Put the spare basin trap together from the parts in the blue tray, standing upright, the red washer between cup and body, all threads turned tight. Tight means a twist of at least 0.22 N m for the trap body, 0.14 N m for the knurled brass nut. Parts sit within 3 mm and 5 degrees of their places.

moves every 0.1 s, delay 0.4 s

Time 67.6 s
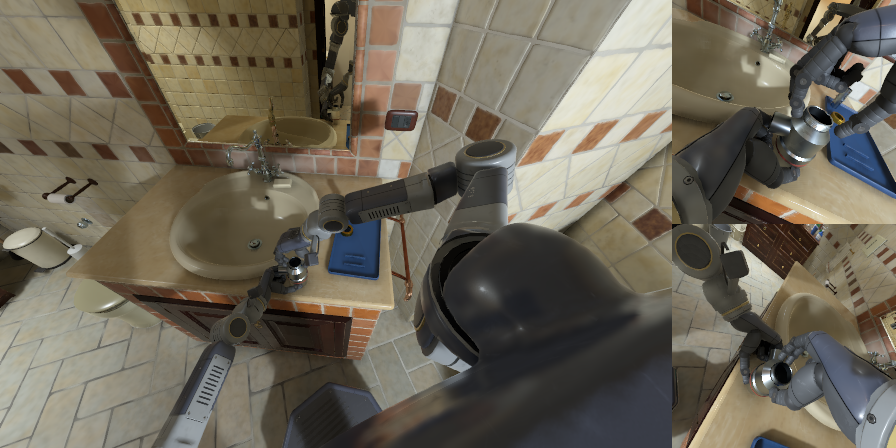C547 R470638342500600500401501513044t515517624i524577625m506576625r490540566l479539559e569560341 L467659341577550539546500411033t515487624i515423625m507455563r490457556l478458551e428630220 E465548

R500499498500459500500e479525506
R499499499500453500500
R499500499500447500500e457510512
R500500498500443500500
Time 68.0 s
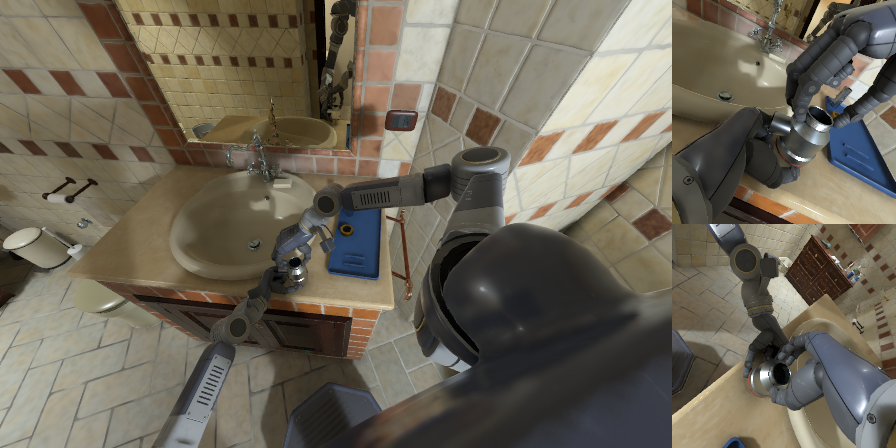C547 R470638342500600500404500473044t515517624i524577625m506576625r490540566l479539559e568563341 L467659341577550539546500411033t515487624i515423625m507455563r490457556l478458551e428630220 E465548

R500499498500441500500e441496510
R500499498501440500500
R500499499501440499500e440491501
R501499499501448499500
